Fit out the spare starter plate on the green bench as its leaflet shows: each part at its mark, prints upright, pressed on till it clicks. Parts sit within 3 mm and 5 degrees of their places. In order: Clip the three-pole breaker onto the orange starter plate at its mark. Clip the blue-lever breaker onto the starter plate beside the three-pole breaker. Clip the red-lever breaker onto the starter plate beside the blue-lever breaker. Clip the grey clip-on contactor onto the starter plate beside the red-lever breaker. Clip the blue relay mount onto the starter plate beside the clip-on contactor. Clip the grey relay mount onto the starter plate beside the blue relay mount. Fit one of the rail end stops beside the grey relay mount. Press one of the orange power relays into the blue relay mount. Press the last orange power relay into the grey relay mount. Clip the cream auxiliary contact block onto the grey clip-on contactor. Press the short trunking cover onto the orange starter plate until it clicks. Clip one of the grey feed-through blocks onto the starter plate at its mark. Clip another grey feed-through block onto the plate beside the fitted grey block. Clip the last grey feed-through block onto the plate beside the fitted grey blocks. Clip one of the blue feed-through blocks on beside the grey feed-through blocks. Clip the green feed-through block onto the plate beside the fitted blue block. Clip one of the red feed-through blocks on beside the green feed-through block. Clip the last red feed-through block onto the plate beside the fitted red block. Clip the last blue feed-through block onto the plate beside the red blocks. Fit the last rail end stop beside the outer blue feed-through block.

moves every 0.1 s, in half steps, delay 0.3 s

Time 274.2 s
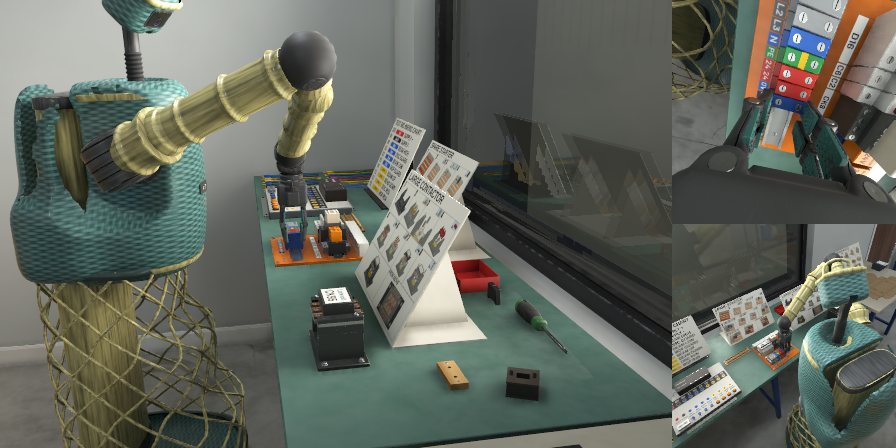C515 R468623678500600502599500514036e486504575

hold
hold
Re496488511
Re487458525
Re480436542
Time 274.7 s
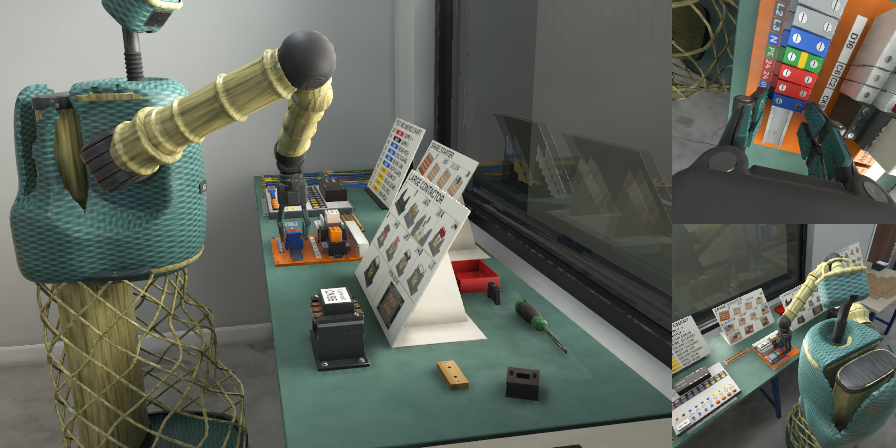C515 R468622678500600502599500514051e486504575

Re473428552
Re471428553
Re468432556
Re468436556
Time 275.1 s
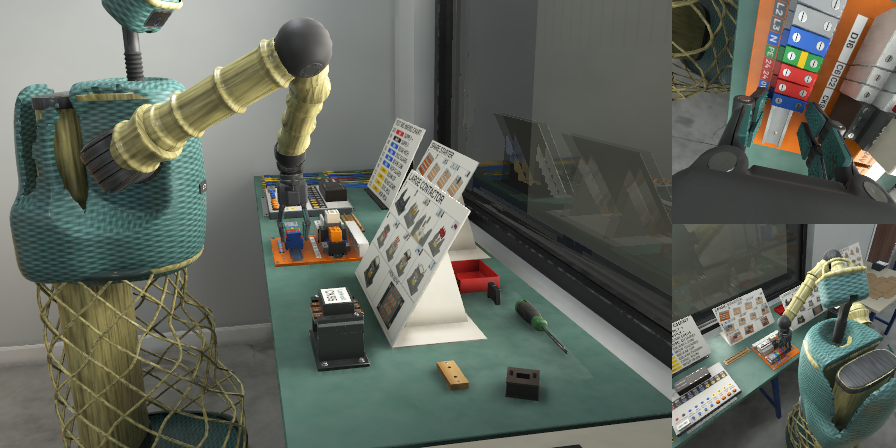C515 R468622678500600502599500514051e482492583

Re466442557
Re464442560
Re464448560
R500500500498500501500e464452562
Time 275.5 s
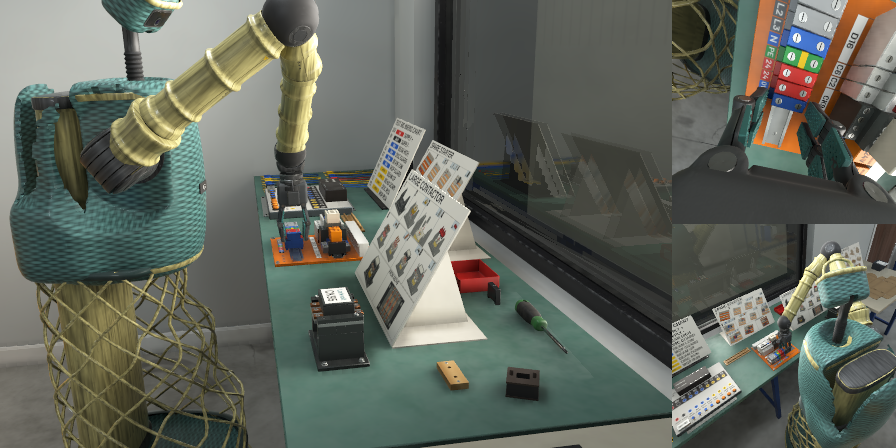C515 R468622678500600502599500514051e475478594

Re464456560
Re475470542
hold
hold
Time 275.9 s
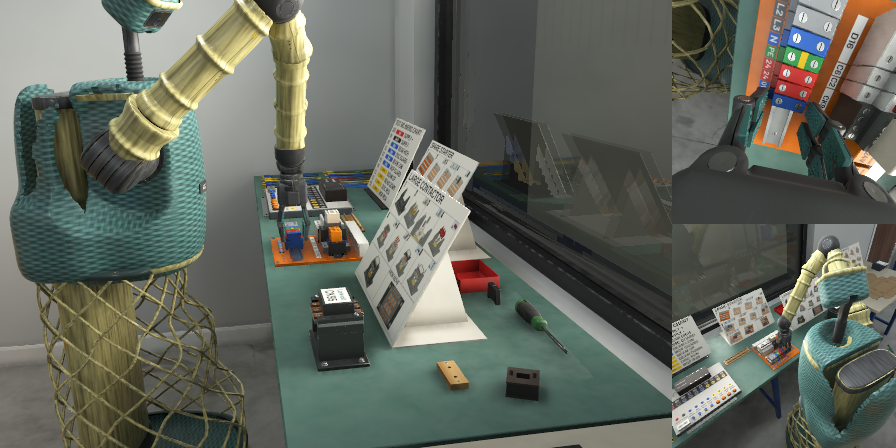C515 R468622678500600501599500514051e467467608

hold
hold
hold
R500488500
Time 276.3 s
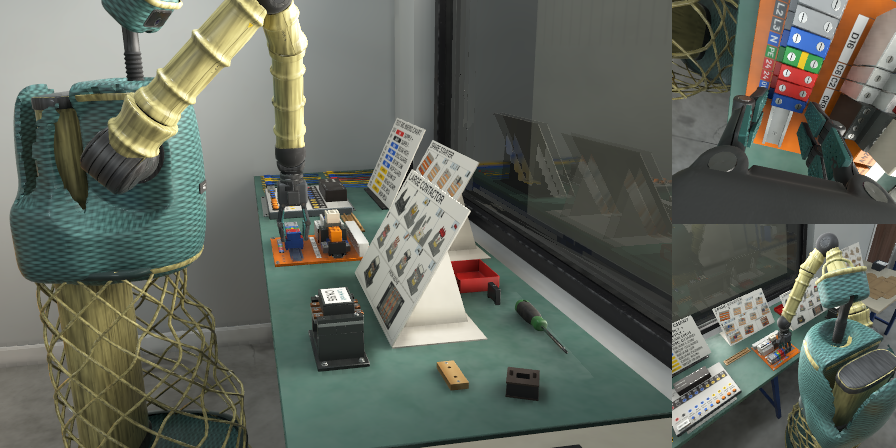C515 R468622678500600501599500514051e466465610

R500474500
R502462495
R508454490
R523446472
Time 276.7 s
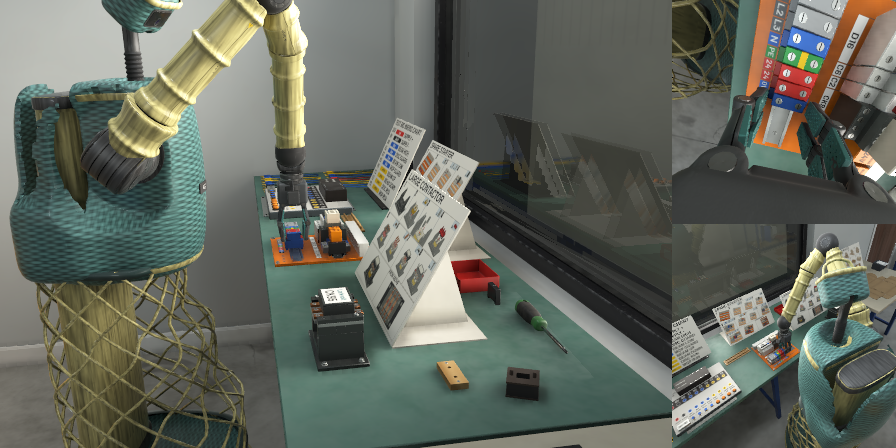C515 R468621678500600501599500514051e465465607

R537438457500500500537e470490404
R548434445500502500500e464492396
R552432441500506500500e461498395
R559434440500518500500e458496407
